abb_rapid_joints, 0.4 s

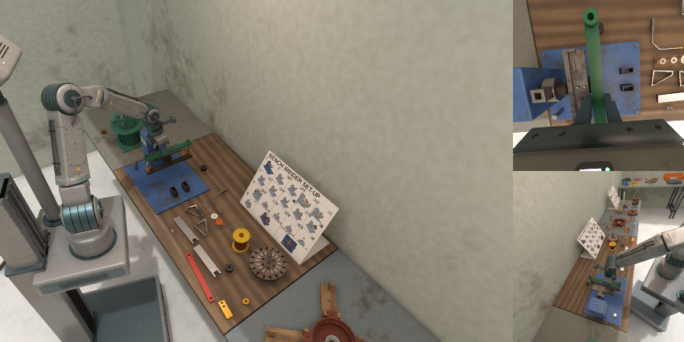R joints -92 27 -50 112 23 42 11, 374 366 1028, 17 6 -98, 33 -94 0, 22. Torso joints 557. Base. Camera 311 -853 2033, 30 67 -68, 94 -33 9
MoveAbsJ [-91.8,27.0,-49.8,112.4,23.4,42.2,11.1], vmax, fine, tool0;
g_MoveTo 21.7;
Set_torso [557.3];
Set_base [0.0,0.0,0.0];

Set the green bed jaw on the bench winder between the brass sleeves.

MoveAbsJ [-90.8,29.3,-48.6,114.0,26.8,39.0,8.5], vmax, fine, tool0;
g_MoveTo 0.5;
Set_torso [558.3];
